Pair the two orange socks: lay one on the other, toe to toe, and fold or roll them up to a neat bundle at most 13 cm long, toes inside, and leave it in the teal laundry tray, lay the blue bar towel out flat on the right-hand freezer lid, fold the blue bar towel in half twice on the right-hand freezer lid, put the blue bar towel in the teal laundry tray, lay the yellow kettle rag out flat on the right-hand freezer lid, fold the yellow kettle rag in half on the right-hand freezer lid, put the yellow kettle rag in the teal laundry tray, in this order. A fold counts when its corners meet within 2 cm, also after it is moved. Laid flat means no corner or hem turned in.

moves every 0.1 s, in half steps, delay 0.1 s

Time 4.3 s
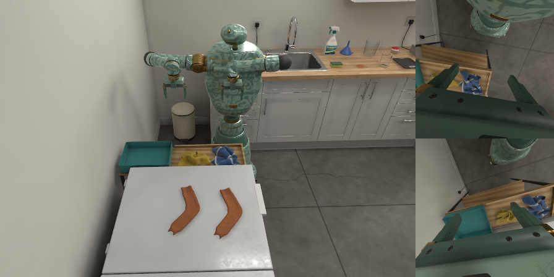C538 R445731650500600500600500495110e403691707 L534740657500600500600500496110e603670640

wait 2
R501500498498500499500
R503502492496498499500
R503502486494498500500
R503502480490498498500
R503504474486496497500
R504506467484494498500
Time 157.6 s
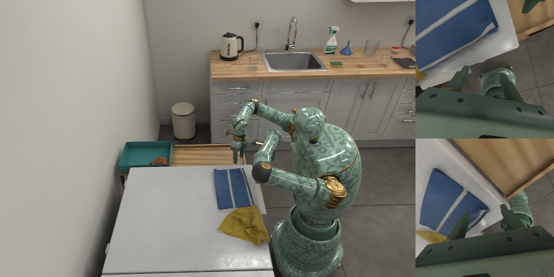C538 R537782560501598478552519584069e562741638 L565783542476597494552518584070e555725477

B502454556
B503449562
B503446565
B503446565
B503449561
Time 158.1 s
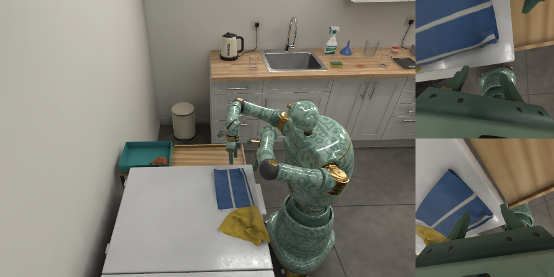C538 R528782559506598479532519593069e535741641 L560783548478597488532519593070e565725483

B502455554
B502463545
L503498499 B501473533
B500485518
B501492509
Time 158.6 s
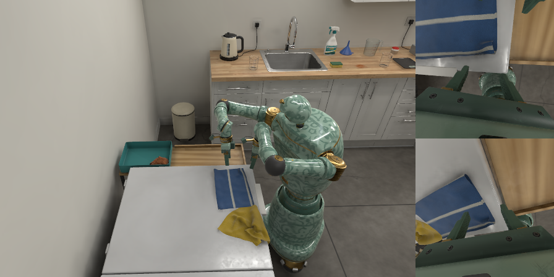C538 R522782557509597480516519597069e517741639 L555783551480597485516519597070e570725487

B504486512
B508472523
B511458534
B514450541
B514450543
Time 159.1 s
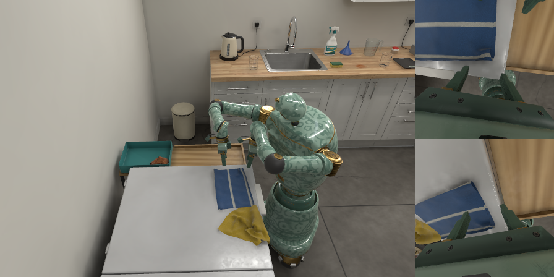C538 R514782558511598481508519598069e500741639 L548783555481597483508519598070e567725493

B512457537
B508469527
B504485513
hold
hold
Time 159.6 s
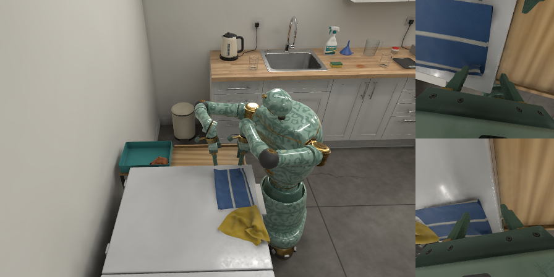C538 R505782558513597482499519598069e486741638 L539783558483597481499519598070e565725498

hold
hold
hold
hold
R507522498502500501507 L504522501
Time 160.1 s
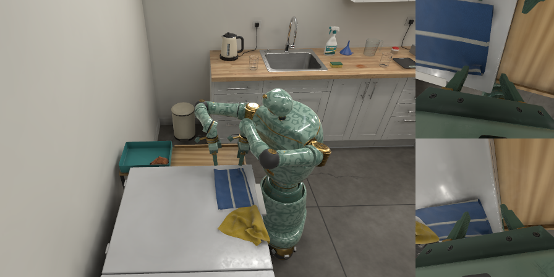C538 R505782558513597482499519598069e486741638 L539783558483597481499519598070e565725498

R514544497502498501513 L503544503500498500503
R515552495502498501500 L504554501
R514550497 L504550501
R510544497502500501500 L504542501502500501500
R506534500502500501484 L501534503500500500485
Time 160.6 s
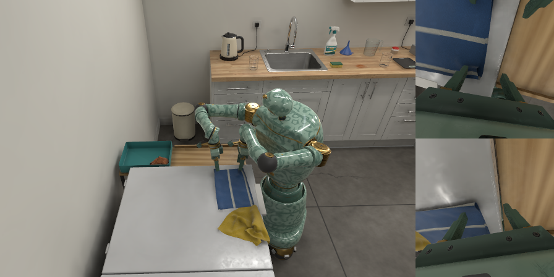C538 R508794557512598483498517599082e486748636 L540795559483597481498518598073e563733498

R502518507498500499500 L500520506497500501500
R501506520494500498479 L503508516496500500478
R501506522494500498500 L500508517496500499500
R500508517496500499483 L500510513496500499485
R499506519496500499500 L499508515498500499500
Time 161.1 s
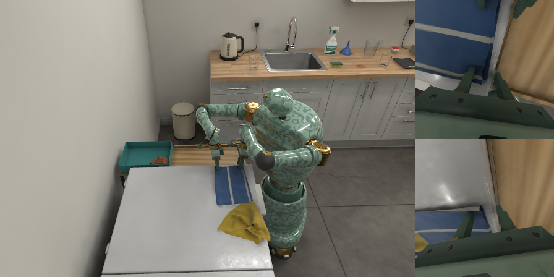C538 R508796560512597479498522598040e487749643 L540797562483596477498523597035e561731505

R499508519496500499483 L499508515500500500483
R499504521 L498506516
R500506517503500499491 L498508512503500499492
R499504519503500499491 L498508516503500499492
R499504521503500499495 L498506516
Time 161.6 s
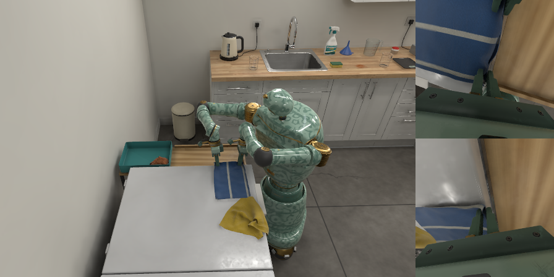C538 R508795564512596475498525597008e489750649 L540796565483595475497525597009e560731509

L498506512
R500502506 L499504504
R501500503 L500502500
R501498503504500500500 L501498498
R500488500511500500500 L501488496508500501500
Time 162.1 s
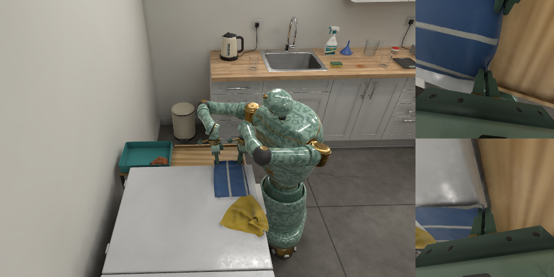C538 R508795567512596476498525597004e489749651 L540796568483596476497524597006e559731510

R501476498517500500500 L501476496515500501495
R502472494519500501500 L502470494519500501500
R501472496516500502500 L501472496517502500500
R501480498510500502500 L501482498511500500500
R500490500504500500500 L500490500504500501500
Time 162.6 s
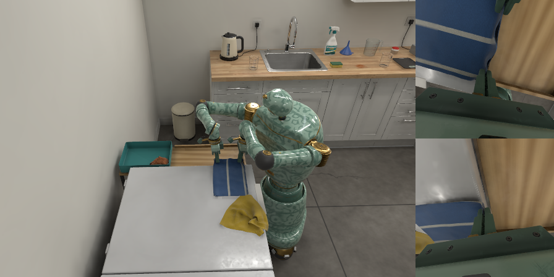C538 R508789566512599489498512599003e487744642 L540790567483598488498512599003e562732501

L500496500502500501500
hold
hold
hold
R502476477508500501500 L504478478506500500500
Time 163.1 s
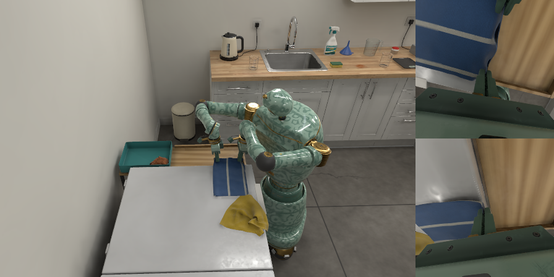C538 R508788566513599490498511599003e487743642 L540789566483598489498510599003e562732501

R503456452516500502500 L504456455515500501500
R504450436518500502500 L504452436519500501500
R504458436516500502500 L505458434517500500500
R503466435515500501500 L503464435515500501500e551514425
R502472430515500501500 L504472431515500501500
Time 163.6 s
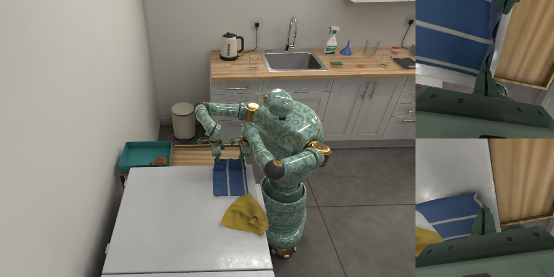C538 R508778552512599503498497600003e487733618 L540779553482598502498497600003e573732481

R504484425513500500500 L503486427513500500500
R503496427510500502500 L503496427511500500500
R503510429508500501500 L505510429509500499500
R504522431508500501500 L504522431508500501500
R504532437 L504530437506500500500
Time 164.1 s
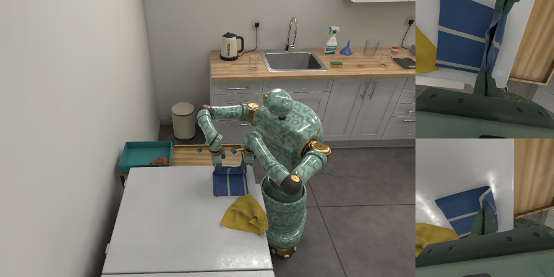C538 R509777533512598514498486599003e494729595 L541778534482598513498487599003e589739465

R502536443502500501500 L502534443
R501536451 L501534451
R502532460 L503530458
R501522473 L503520474
R500510487 L502510488
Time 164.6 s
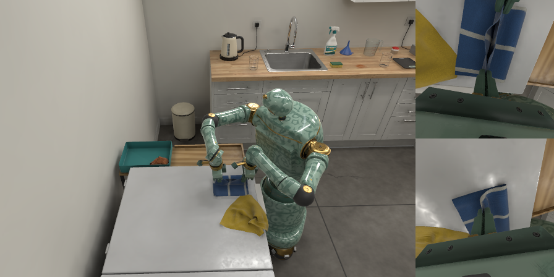C538 R509785520512598516498484599003e500733583 L541786520482597515498484599003e599744459

hold
hold
R502500501
hold
hold
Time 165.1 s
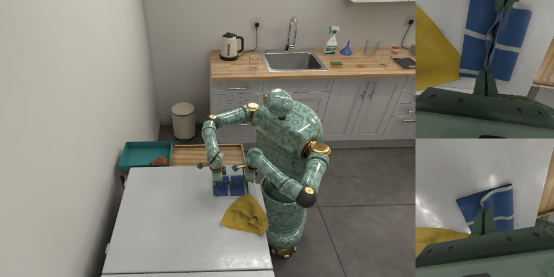C538 R509786519512598516498484599003e500733582 L541787519482597515498485599003e599744458

hold
R501506479 L501504479502500501500
R500514460 L501512458
R501524451 L501520451
R500526460499500502510 L500522460498500499510
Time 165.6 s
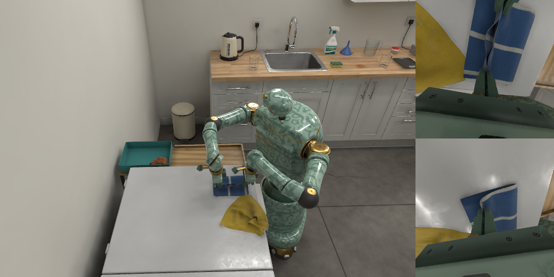C538 R509788513513598516498484599003e505735576 L541789514482597516498484599003e604746456

R501514475497500501509 L499512474496500500509
R501502485493500502510 L500502487496500500512
R501496492491500501500 L503496492494500500500
R501492492492500499512 L501492492492500499510
R501484481485500499500 L502484484485500501500
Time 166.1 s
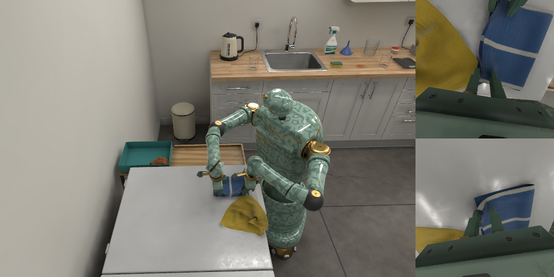C538 R509791508512599512498488599024e507737573 L541791508483598512498488599024e606745456

R503472475479500499500 L503472475479500499500
R502452488481500499500 L502452488479500499500
R502436507485500501500 L502436507485500501500
R501442532 L502446535494500500500
R501460549502500501500 L503464550503500499500
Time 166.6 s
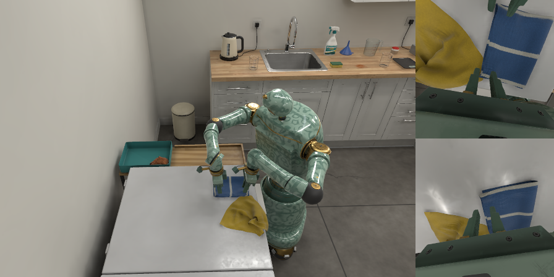C538 R509780506512599498498502600024e502732580 L541780506482598497498502600024e602734458

R500478540 L500482540504500500500
R501488522504500500500 L501492520
R504496508 L502496507502500501500
hold
hold
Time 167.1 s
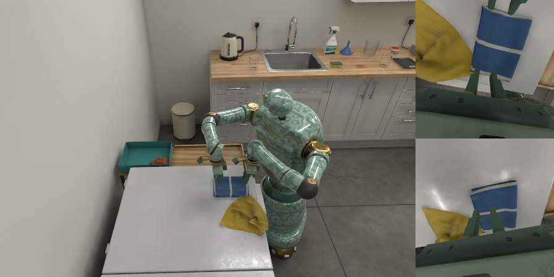C538 R509776512512599500498500600024e500730584 L541777513482598499498500600024e599733460

hold
R473494539506518502510
R446488578511538504519
R433484597511546504500
R433486595512546507509
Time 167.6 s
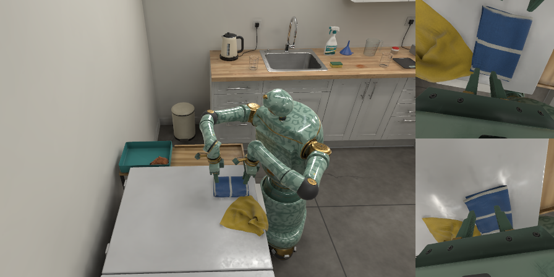C538 R502774523511599503515496599043e494728595 L541777513482598500498500600024e599733460

R433488595512548507500
R435490595512548507510
R434492599512548507500
R436494598512546509509
R436496598512546509500
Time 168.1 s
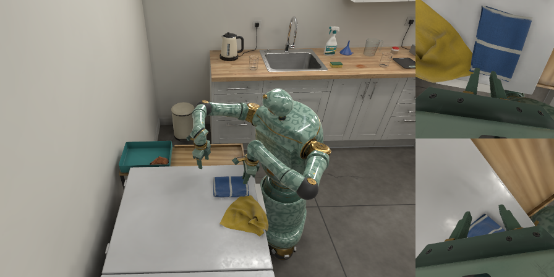C538 R485772548507599509555489582071e488726617 L541777513482598500498500600024e599733460

R436498598511546510509
R436498598511546510500
R436500598511546510500
R436502598510546512500
R436502598510548514500
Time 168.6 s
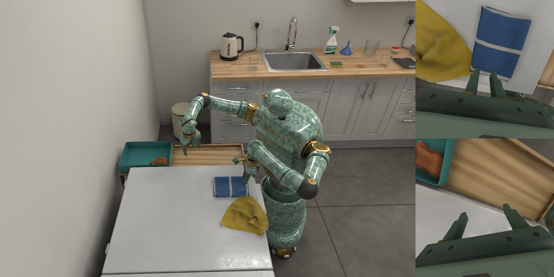C538 R468772574504599516585488551080e488725636 L541777513482598500498500600024e599733460

R438502599510546514500
R438502599510546514500
R441502591510544514500
R446502583508540514500
R465502555505526508500
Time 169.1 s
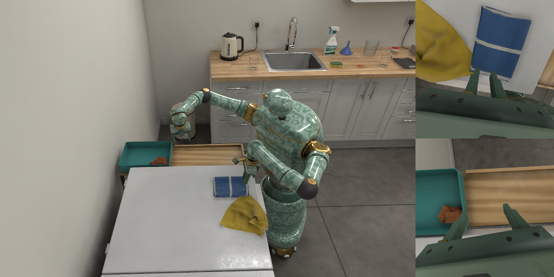C538 R453773599500597523599497511080e491726649 L541777513482598500498500600024e599733460

R483500528503512503500
R495498509
R499498502501500503500
hold
hold
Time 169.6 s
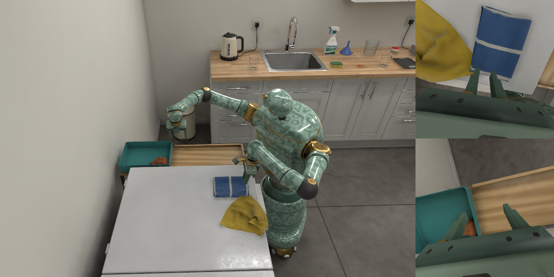C538 R449773605499597524600500502080e491726650 L541777513482598500498500600024e599733460

R478524485487500500469
R455548471477500498460
R444560467473502499460
R447558465472502500483
R459558472478500501500
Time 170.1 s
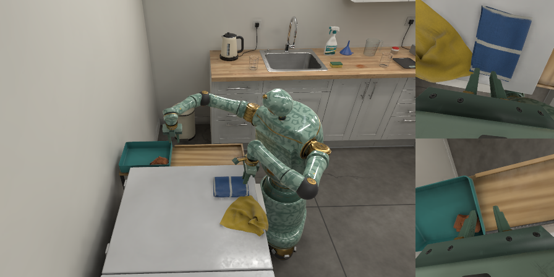C538 R440783599500600510600500502030e488735647 L541777513482598500498500600024e599733460

R473560481485500501500
R487558489
R495554496
R500550500497500501500
R502544501497500501485
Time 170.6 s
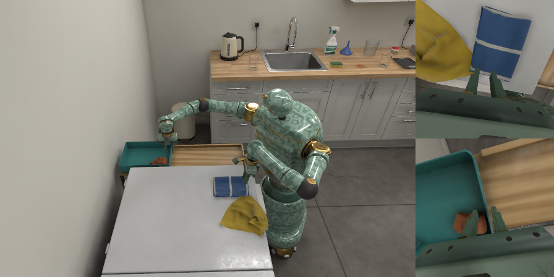C538 R434798596500600501600500502030e487743645 L541777513482598500498500600024e599733460

R502526501500500500500
R502506501501500498482
hold
R502492501
R502480501502500494500
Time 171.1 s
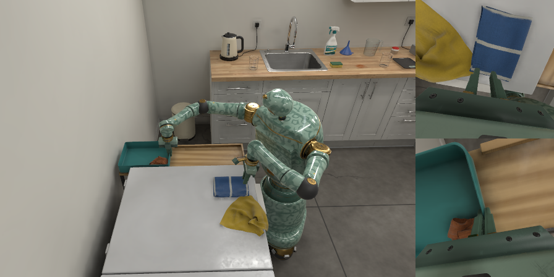C538 R435803596500600500600500502003e487745645 L541777513482598500498500600024e599733460

R506466500506500489500
R521470501507500492500
R537480503508500496500
R556492505506500500500
R566498505506500502500
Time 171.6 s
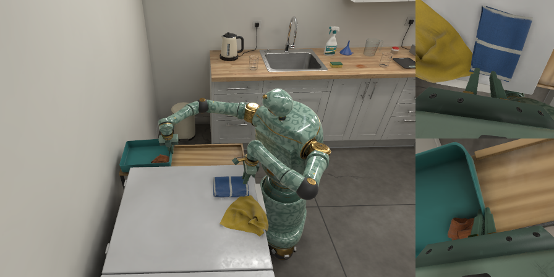C538 R440797596506600505600494501003e488742647 L541777513482598500498500600024e599733460

R573500505505498504500
R574500506503498503500
R577502505503500503500
R577502505501500503500
R577502505500498504500
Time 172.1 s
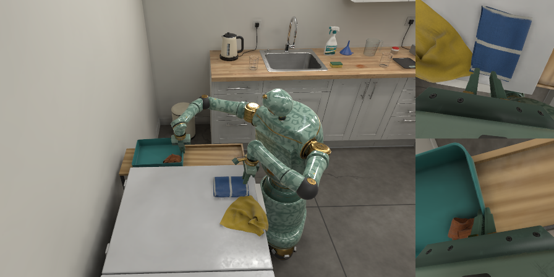C538 R459798597503600509600497501003e491743657 L541777513482598500498500600024e599733460

R580502504
R580502504
R577504505499500502510
R571504505503500499508
R563502504502500494512
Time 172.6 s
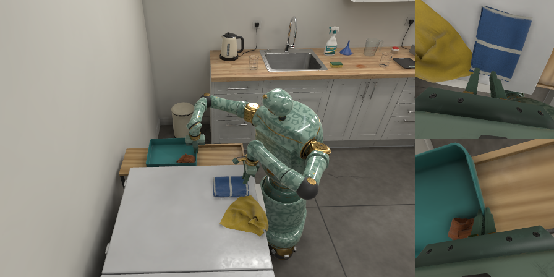C538 R479799598500600509600500502012e494744663 L541777513482598500498500600024e599733460

R555500501504502489500
R551498502506502485506
R552498502508502479500
R557498502509504476500
R561496503512504473500
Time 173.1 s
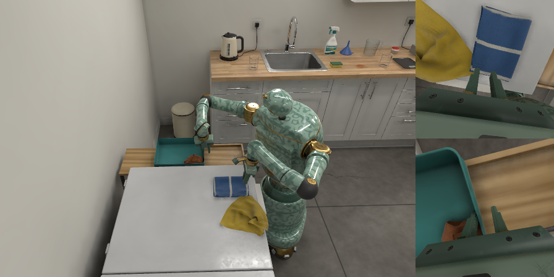C538 R494799598514598514599486500030e493745662 L541777513482598500498500600024e599733460

R563496504513506471500
R561498503512506473500
R559498502510504478500
R559498502508504484500e496504488
R552496502505502487500
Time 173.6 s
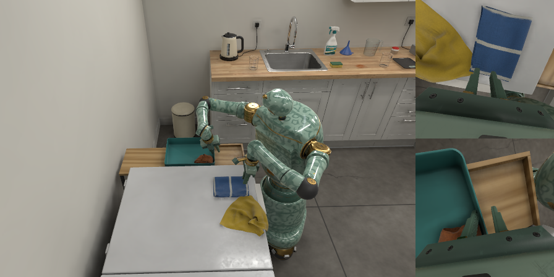C538 R510799598536590523593465493030e491747658 L541777513482598500498500600024e599733460

R519482501
R485468501
R460454498
R455446496500498500503
R461446486494488500500
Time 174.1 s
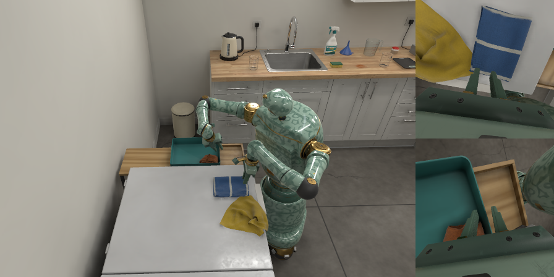C538 R509791598540589524592461492030e491743657 L541777513482598500498500600024e599733460

R474454471484474498507
R492462452473452499500
R509468435465434498507
R516474427462428499500
R518478423461426501506
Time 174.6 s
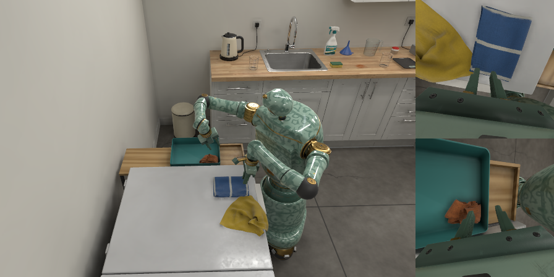C538 R505781586533593519585462536047e488737647 L541777513482598500498500600024e599733460

R516486423463424501500
R514490420464422504500
R514496420468422505500
R513498419469422508500
R511500423473426509500
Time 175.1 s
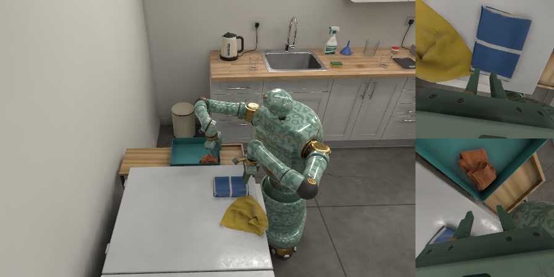C538 R509778565520598508538485591053e486734630 L541777513482598500498500600024e599733460

R510500431478434509503
R506500455485456507500
R502500477490478503500
hold
hold
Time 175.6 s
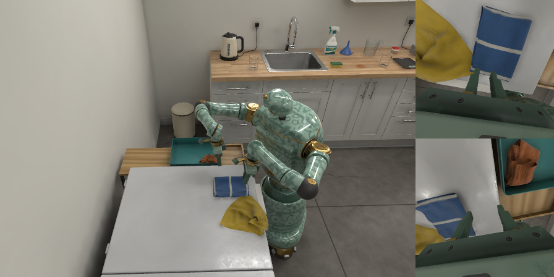C538 R510778552512599500497500600056e486733622 L541777513482598500498500600024e599733460

hold
hold
hold
R526512471508500501503 L507520492500500500484
R551524442516500502504 L514542484500500500476
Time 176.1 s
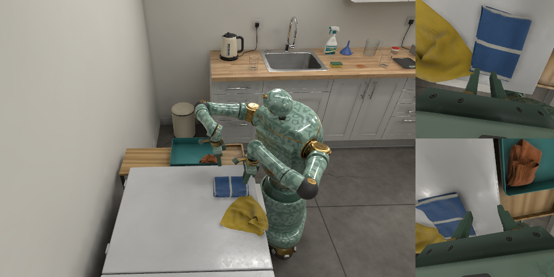C538 R510778552512599501498500600056e487733618 L541777513482598500498500600024e599733459

R563530427519500501500 L519552477
R556530433516500502500 L516550480
R535538462510500502500 L510546491
R513544488 L503542497
R500542500 L499540502
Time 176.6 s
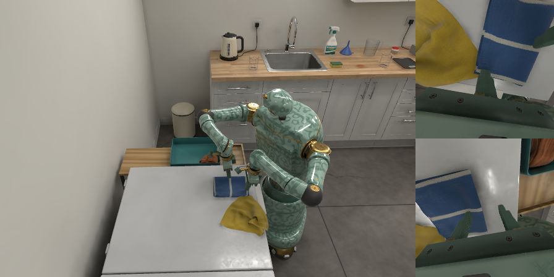C538 R523787537511598515498486599060e492736597 L544790509482598500498500600000e604741456

R496532505 L496534505
R477516517 L479520518
R453506534 L455510535
R440502542 L439510544
R440500542 L437508543
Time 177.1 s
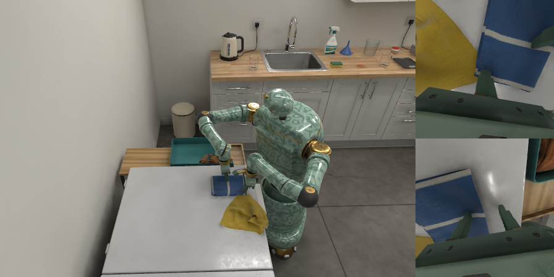C538 R516793542512598514498487599060e489738605 L538795514482598499498500600000e595743461

R442500543 L440508542
R442500543 L439508544
R439500544 L439508546
R440500542 L439508546
R442500541 L439508544
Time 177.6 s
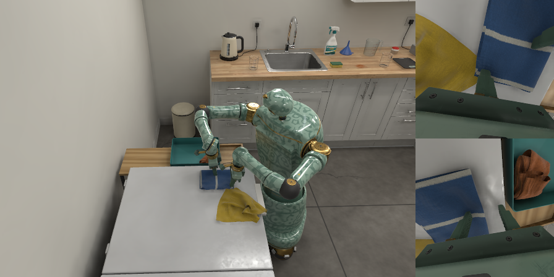C538 R501793553512598514497487599060e486736619 L523795525483599499498500600000e579743473

R442500543 L439508544
R440500542 L439508544
R443500539 L442508541
R461500526 L459508530
R480502514498500499500 L479508518
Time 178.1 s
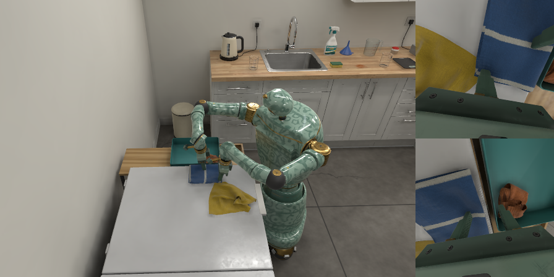C538 R486793564512598514498486599060e486735629 L508795536483599499498501600000e568742486

R494506504481500499500 L491508507502500501500
R499510502464500500500 L497508503
R501512503456500499500 L499508504
R500510500458500497488 L500508504
R500506504471500498500 L500508513
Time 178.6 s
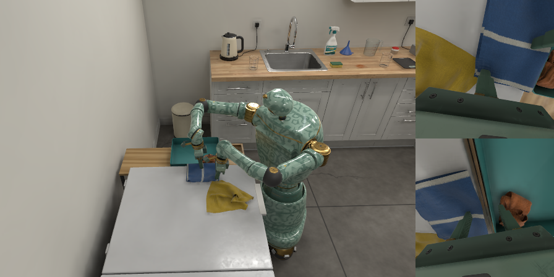C538 R485795566512599488497512599057e487743645 L506795537483598499498500600000e568742487

R500502511484500498488 L498508523
R501500515492500499500 L499508527
R499500515496500500488 L500508530
R499498515 L499508532
R499498515501500498490 L500508530
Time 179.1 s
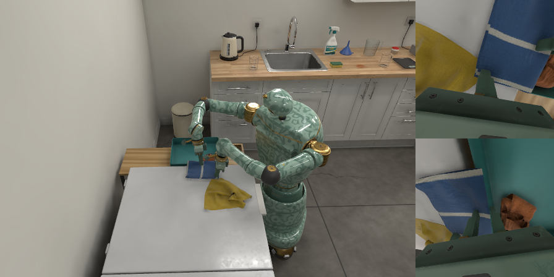C538 R484795568512596476497524597024e490745653 L506795543482598499498500600000e565742491

R499498515501500498490 L500508530
R499498515500500500493 L499508532
R501498515500500500493 L499508532
R499496515500500500495 L500508530
L501508522
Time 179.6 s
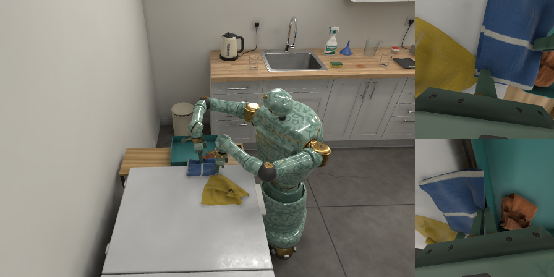C538 R484794572513596476497525597004e491745657 L506795550482598499498500600000e563742496

R499496502
R500496500 L500508504
R500496500 L500508504
hold
R500498500
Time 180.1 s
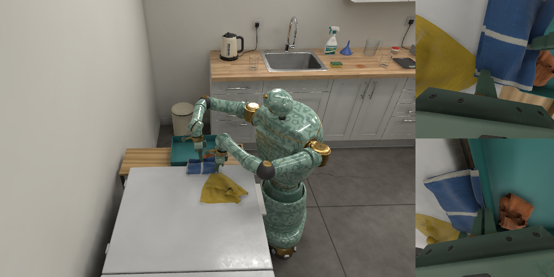C538 R484794573513596476497525597003e491745657 L506795552482598499498500600000e562742497

L501508503
hold
hold
hold
hold
